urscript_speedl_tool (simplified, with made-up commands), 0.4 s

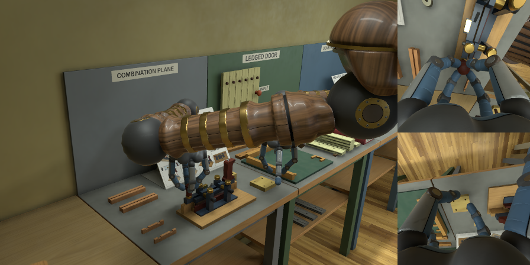R 320 614 1299, 0 100 0, -98 0 18, 30, tips 0 -25 179, 147 0 157, 0 25 179, -146 0 157. L -28 611 1151, 3 100 0, 97 -3 22, 25, tips 0 22 177, 23 -1 177, 0 -23 178, -23 -1 178. Base. Camera 728, 0 33 94, 100 -1 0

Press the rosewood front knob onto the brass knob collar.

right: speedl(in_tool([0.001, 0.000, -0.001, 0.00, 0.00, 0.00]), a=5)
right: rq_move(217)
right: set_thumb([0.000, 0.000, 0.000])
right: set_index([0.000, 0.000, 0.000])
right: set_middle([0.000, 0.000, 0.000])
right: set_ring([0.000, 0.000, 0.000])
left: speedl(in_tool([-0.001, -0.001, -0.011, 0.00, 0.00, 0.00]), a=5)
left: rq_move(242)
left: set_thumb([0.000, 0.000, 0.000])
left: set_index([0.000, 0.000, 0.000])
left: set_middle([0.000, 0.000, 0.000])
left: set_ring([0.000, 0.000, 0.000])
set_base([0.000, 0.000, 0.000])
